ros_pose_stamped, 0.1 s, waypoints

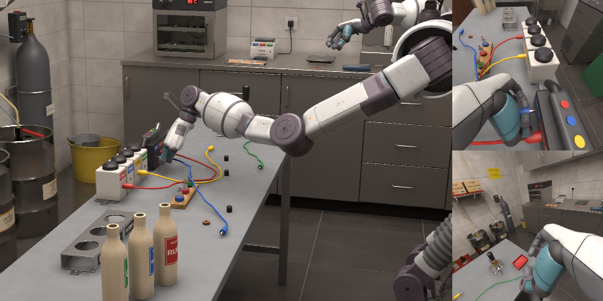R 590 -426 1187, 49 42 -76, 66 -75 1, 14, tips 24 34 133, 26 82 135, 9 54 93. L 971 269 838, 52 -14 -84, 35 -86 37, 3, tips 22 -41 133, 28 -71 135, 9 -56 78. Base. Camera -308 2312 1586, 43 -86 -28, -89 -45 1
right_pose: {position: {x: 0.5904, y: -0.4265, z: 1.1867}, orientation: {x: -0.877, y: -0.334, z: -0.324, w: 0.118}}
right_gripper: {position: 0.0138}
right_thumb: {thumb_x: 0.0236, thumb_y: 0.0341, thumb_z: 0.1333}
right_index: {index_x: 0.0258, index_y: 0.0821, index_z: 0.1353}
right_middle: {middle_x: 0.0087, middle_y: 0.0544, middle_z: 0.0928}
left_pose: {position: {x: 0.9712, y: 0.2689, z: 0.8380}, orientation: {x: 0.933, y: 0.226, z: 0.245, w: 0.137}}
left_gripper: {position: 0.0026}
left_thumb: {thumb_x: 0.0216, thumb_y: -0.0410, thumb_z: 0.1326}
left_index: {index_x: 0.0282, index_y: -0.0714, index_z: 0.1350}
left_middle: {middle_x: 0.0087, middle_y: -0.0565, middle_z: 0.0780}
base: {forward: 0.0000, left: 0.0000, turn_left: 0.000}

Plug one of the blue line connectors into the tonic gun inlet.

right_pose: {position: {x: 0.5894, y: -0.4263, z: 1.1853}, orientation: {x: -0.880, y: -0.329, z: -0.320, w: 0.120}}
right_gripper: {position: 0.0142}
right_index: {index_x: 0.0256, index_y: 0.0828, index_z: 0.1354}
right_middle: {middle_x: 0.0088, middle_y: 0.0545, middle_z: 0.0924}
left_pose: {position: {x: 0.9650, y: 0.2680, z: 0.8360}, orientation: {x: 0.934, y: 0.220, z: 0.246, w: 0.137}}
left_gripper: {position: 0.0000}
left_thumb: {thumb_x: 0.0256, thumb_y: -0.0570, thumb_z: 0.1251}
left_index: {index_x: 0.0306, index_y: -0.0549, index_z: 0.1244}
left_middle: {middle_x: 0.0087, middle_y: -0.0564, middle_z: 0.0773}
base: {forward: 0.0003, left: 0.0007, turn_left: 0.000}
